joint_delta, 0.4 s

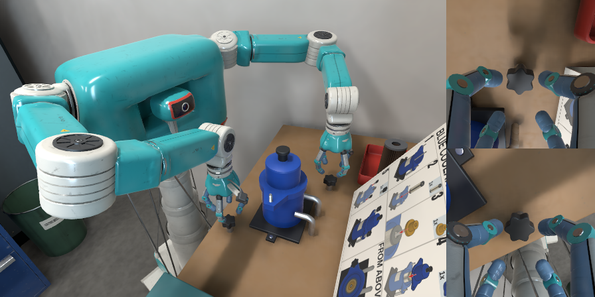R joints 90 28 -93 113 83 -71 -108, 322 -34 86, 0 0 -100, -85 -53 0, 52, tips 0 -32 123, 32 0 123, 0 33 123, -33 0 123. L joints 66 63 -72 104 -98 79 118, 451 285 86, 0 0 -100, 46 89 0, 53, tips 0 33 123, 33 0 123, 0 -33 123, -32 0 123. Torso joints 424. Base. Camera 713 -342 596, -64 54 -54, 69 71 -12

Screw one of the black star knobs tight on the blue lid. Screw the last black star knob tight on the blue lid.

R465475472468459520503500i500500500m500499500r501500500 L470474484476465470499499i500500500m500500500r500500500 B500500500
